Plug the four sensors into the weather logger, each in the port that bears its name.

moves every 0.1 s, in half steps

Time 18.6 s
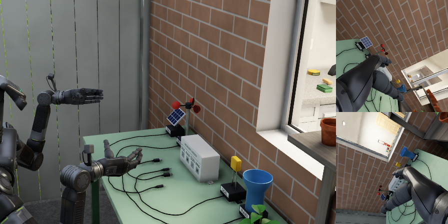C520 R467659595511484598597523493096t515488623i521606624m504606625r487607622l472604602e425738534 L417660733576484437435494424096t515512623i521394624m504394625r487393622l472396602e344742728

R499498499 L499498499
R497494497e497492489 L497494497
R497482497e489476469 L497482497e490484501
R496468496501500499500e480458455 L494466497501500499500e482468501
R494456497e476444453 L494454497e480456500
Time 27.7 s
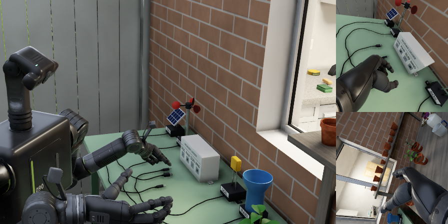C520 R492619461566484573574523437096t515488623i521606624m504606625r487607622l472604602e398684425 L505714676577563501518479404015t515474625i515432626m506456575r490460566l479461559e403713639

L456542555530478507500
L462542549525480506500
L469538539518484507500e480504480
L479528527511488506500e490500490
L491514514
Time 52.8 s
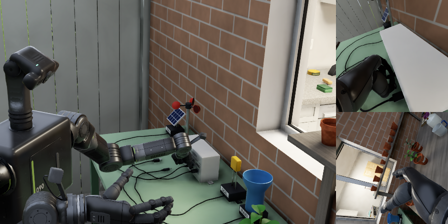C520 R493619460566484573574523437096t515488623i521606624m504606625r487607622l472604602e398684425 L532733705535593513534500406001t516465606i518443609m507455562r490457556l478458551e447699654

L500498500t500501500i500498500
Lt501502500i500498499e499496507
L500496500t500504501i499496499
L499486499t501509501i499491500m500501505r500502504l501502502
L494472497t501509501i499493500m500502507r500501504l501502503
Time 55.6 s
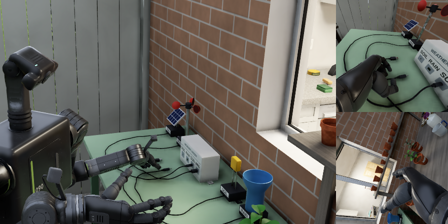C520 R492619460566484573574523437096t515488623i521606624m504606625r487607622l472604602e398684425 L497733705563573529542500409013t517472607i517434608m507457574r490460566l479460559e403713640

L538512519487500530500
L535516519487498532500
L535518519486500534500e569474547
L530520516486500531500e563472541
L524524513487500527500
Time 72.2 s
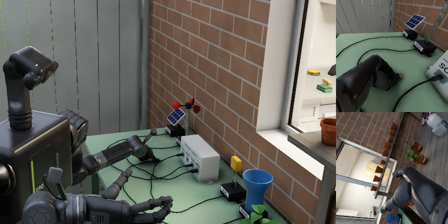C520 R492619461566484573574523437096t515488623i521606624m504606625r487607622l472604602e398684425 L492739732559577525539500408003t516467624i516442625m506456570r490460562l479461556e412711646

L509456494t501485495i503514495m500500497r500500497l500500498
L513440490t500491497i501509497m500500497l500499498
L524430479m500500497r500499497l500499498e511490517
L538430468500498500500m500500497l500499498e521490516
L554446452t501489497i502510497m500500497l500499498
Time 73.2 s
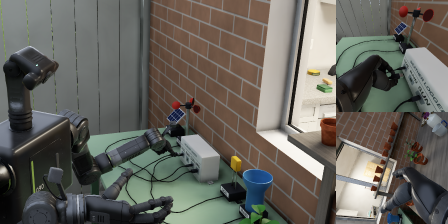C520 R493619461566484573574523437096t515488623i521606624m504606625r487607622l472604602e398684425 L514723715559577526540500408005t516468624i517442625m506455563r490458556l478458551e427711647

L535536493500500500500e527502493
L521528502
L511514503
hold
hold
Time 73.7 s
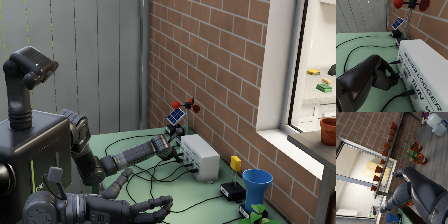C520 R493619461566484573574523437096t515488623i521606624m504606625r487607622l472604602e398684425 L519729714559577526540500408005t516468624i517442625m506455563r490458556l478458551e431711646

L499498499
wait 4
L499498499
Lt502490497r500499500
hold
hold
L503498500500498500500
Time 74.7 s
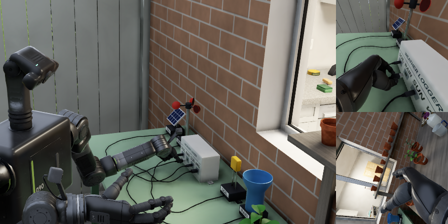C520 R493619461566484573574523437096t515488623i521606624m504606625r487607622l472604602e398684425 L519730714559577526540500408005t517468624i517442625m506455563r490457556l478458551e430711646

L507496501
L511496503500496500500
L511496503
L511498503
L511498503
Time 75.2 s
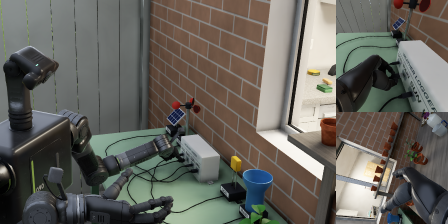C520 R493619461566484573574523437096t515488623i521606624m504606625r487607622l472604602e398684425 L521729715558577527542500409005t517468624i517442625m506455563r490457556l478458551e433710646

L513496501
L513496501
L508498500
Lt503488497i501512496
Lt504486496i502514495
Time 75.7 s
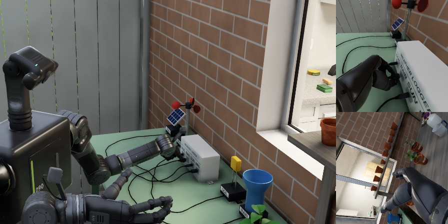C520 R492619461566484573575523437096t515488623i521606624m504606625r487607622l472604602e398684425 L522729716558577527542500409005t516467624i516441625m506455563r490457556l478458551e435710647

Lt504484495i502516494
Lt504481494i503518493
Lt505473488i505527487
L506498500t506465483i507533482
L508498500i507533481
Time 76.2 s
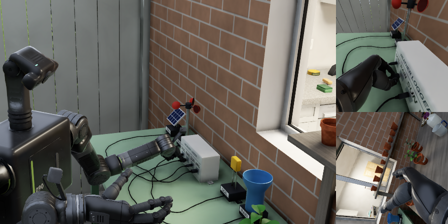C520 R492619460566484573574523437096t515488623i521606624m504606625r487607622l472604602e398684425 L523729716558577527542500409003t516466624i516442625m506455563r490457556l478458551e435710647

L510498499i508535480
L513500499t506466483
L516500499
L516500499
L518500499
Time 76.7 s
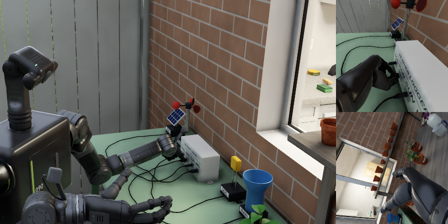C520 R492619461566484573575523437096t515488623i521606624m504606625r487607622l472604602e398684425 L524729716558577527542500409003t517466624i516442625m506455563r490457556l478458551e437709647

L523500497
L525500497
L528500497
L528500497t504466483i508535480
L524500496
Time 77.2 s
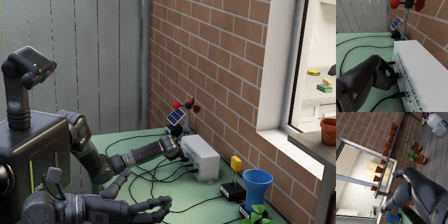C520 R492619461566484573575523437096t515488623i521606624m504606625r487607622l472604602e398684425 L525729716557577528543501410002t516464623i516440625m506455563r490457556l478458551e439709647

L524500496
L523500497
L521500499
L516500501
L507500501
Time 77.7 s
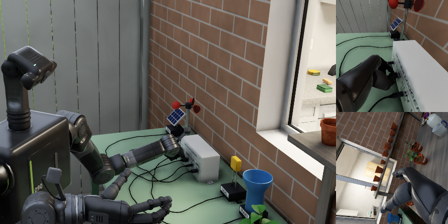C520 R492619460566484573575523437096t515488623i521606624m504606625r487607622l472604602e398684425 L526729716557577528543501410000t512461622i515438626m506455563r490457556l478458551e440709647

L499500501
L496500501e482500507
L494500500
hold
L497500500t504471486i507536482r500499499
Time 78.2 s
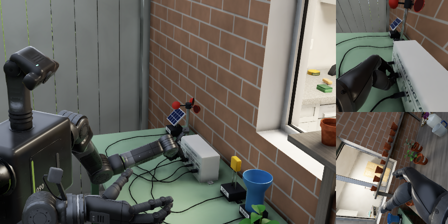C520 R493619460567484573574523437096t515488623i521606624m504606625r487607622l472604602e398684425 L526729716558577527542500409001t514462623i515438626m506455563r490457556l478458551e438709647

Lt503478491i505529488m500500499l500500499
Lt502485495i504521493
Lt501487495i502517494
L500498500t500494498i500506498
L503498500t499499500i499499500m500500501l500500501
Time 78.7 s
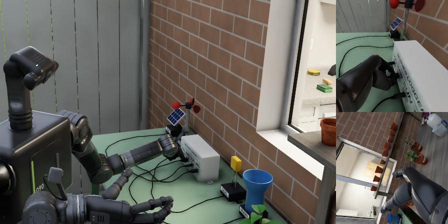C520 R493619461566484573574523437096t515488623i521606624m504606625r487607622l472604602e398684425 L525729716558577527542500409003t514465624i516440626m506455562r490457555l478458550e437709648

Lt500499500i500498500
Lt500500499i499498499
L500496500t500501499i499498499
L500494500t500505500i499495500m500500501r500501501
L499482499t501508500i500494500m500502504r500500503l500500501
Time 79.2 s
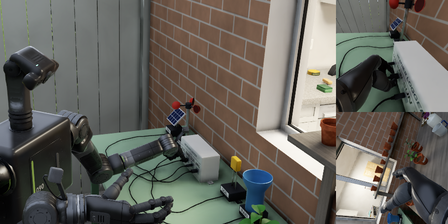C520 R493619461566484573574523437096t515488623i521606624m504606625r487607622l472604602e398684425 L525729716558577527542500409010t514469624i515434626m506455563r490457556l477458551e438709648

L496470496t501507501i500497500m500503505r500501504l501501503
L483454489501502496500t501504501m500500505r500502507l501502506
L466444480503502492500m500500506r500501504l501501504
L446446469506504486500m500500503
L429456460509506480500t500499500m500500502r500500502l500500502e414526473
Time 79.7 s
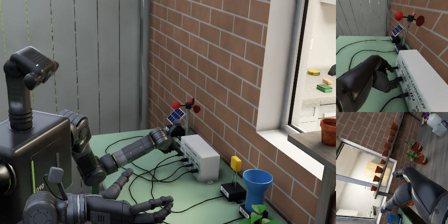C520 R493619461566484573574523437096t515488623i521606624m504606625r487607622l472604602e398684425 L517717712564572528540500408016t515475625i515432625m506457571r490458562l478460556e431711647

L421468454510508479500m500500502e398528463
L420474453510508479500r500500502e398526451
L432482457509506480500m500500502r500500502l501500501e414520450
L448488467506504483500m500499502r500501501e432512457
L470494481r500501501l501501501
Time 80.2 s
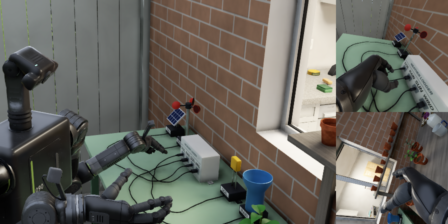C520 R492619460566484573575523437096t515488623i521606624m504606625r487607622l472604602e398684425 L501712703576559529535500406015t515474625i515432625m507457573r490459565l479460559e408716636

Lr500501501
hold
hold
hold
hold
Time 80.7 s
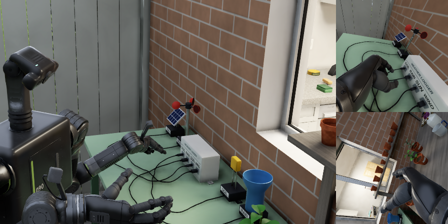C520 R492619461566484573574523437096t515488623i521606624m504606625r487607622l472604602e398684425 L500712702577558528535500406015t515474625i515432625m507456574r490460566l479461559e406716635

hold
L501498499
hold
hold
hold
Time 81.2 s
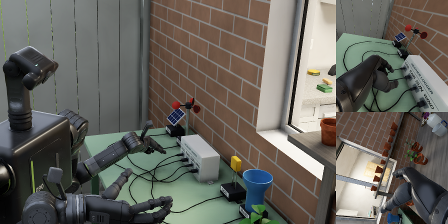C520 R492619461566484573574523437096t515488623i521606624m504606625r487607622l472604602e398684425 L500711702577558528535500406015t515474625i515432625m507456574r490460566l479461559e406716635

done
